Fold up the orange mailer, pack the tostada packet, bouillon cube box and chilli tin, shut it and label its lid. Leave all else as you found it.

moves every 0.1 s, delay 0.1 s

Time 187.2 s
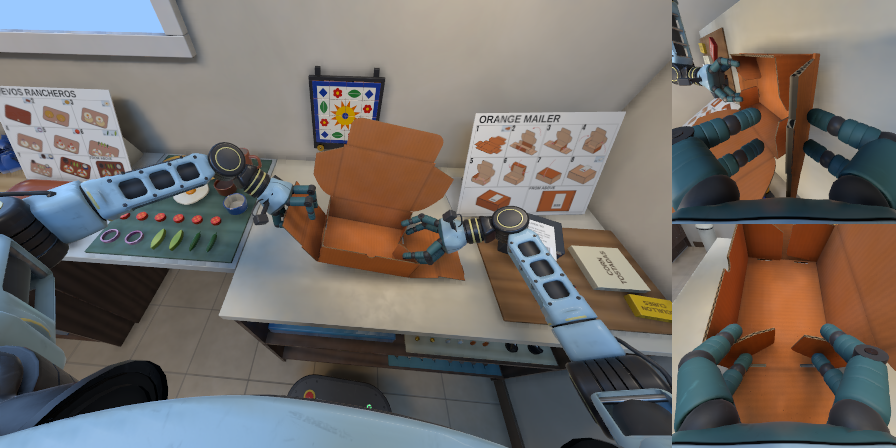C552 R549629336415551514511492599081t520449631i519546632m481540631r481454632e601600253 L484609341574567492434574507041t519528612i519472613m481472613r481528612e393561290 E508552

R500508502497501501500 L525490499499500487500
R500509501495501501500 L529494498499500490500
R499509501494501501500 L529497498499500491500
R499510500493501501500 L528500499499500491500r500501501
L526504499499500491500
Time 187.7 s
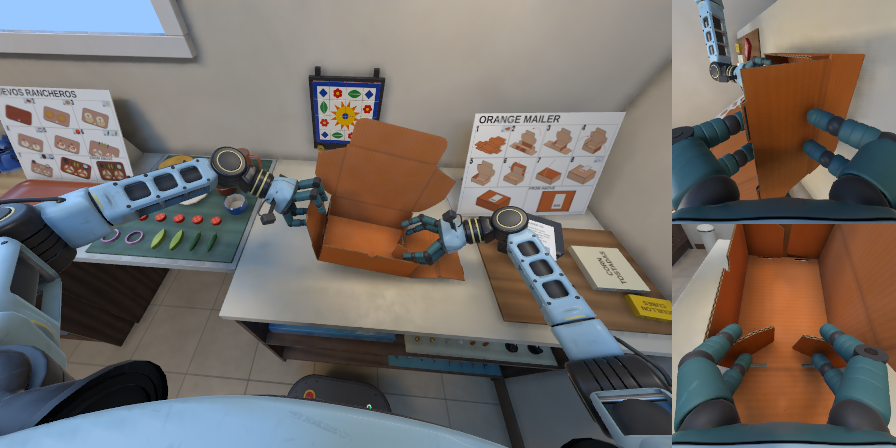C552 R549629336415550513511494599081t519449631i519546632m481540631r481454632e600600253 L493604340585552492449586505040t519528612i519472613m481472613r481528612e394565291 E508552

L523507499499500491500t500501501
L516507499
R500508501 L512505499499500496500
Rt499509500i500495499m500501500r500502498 Li500501499
Rr500503498 L509503499
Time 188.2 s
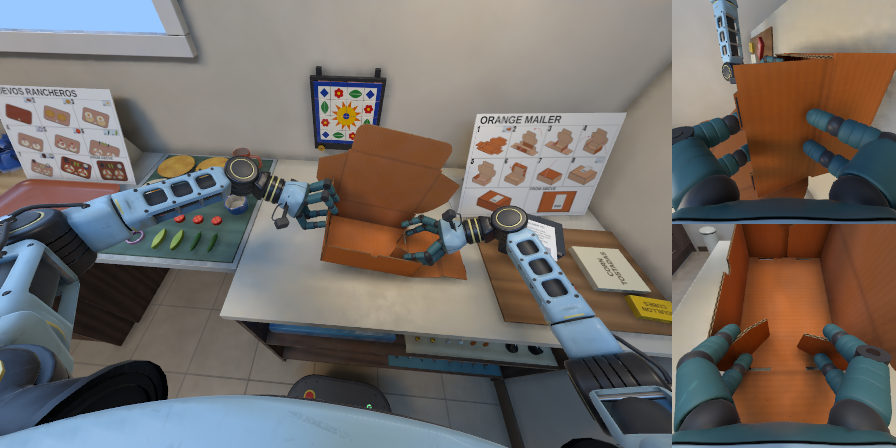C552 R549629336415551511512497599086t519447631i519549631m481544631r481454632e601600254 L499605340590544491457590504041t519527612i519471613m481471613r481528612e398569292 E508552

Lt500502502
hold
Rt499498501i500504501m500507501r500491502 Li500502498
hold
Lt500503502r500502502
